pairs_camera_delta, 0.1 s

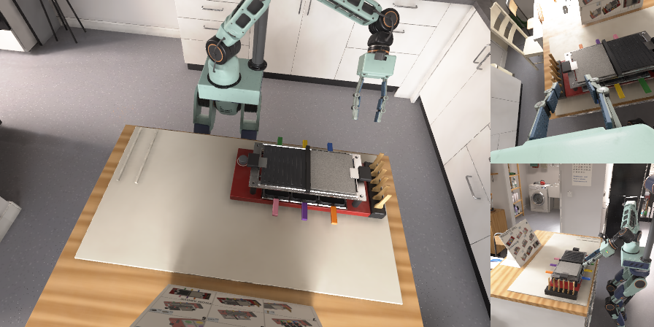R 394 -159 919, -11 98 17, -99 -12 4, 60. Base. Camera 892, 4 -57 -82

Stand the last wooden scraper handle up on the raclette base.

done
